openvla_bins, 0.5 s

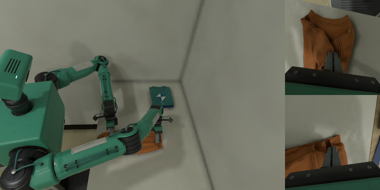R 97 302 1080, 4 98 21, 14 20 -97, 2. L -202 261 1084, 2 92 38, -14 -37 92, 2. Base. Camera 1018, 4 -68 -73

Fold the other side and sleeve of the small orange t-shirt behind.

129 128 128 129 129 127 0 123 123 134 129 130 128 0 128 128 128
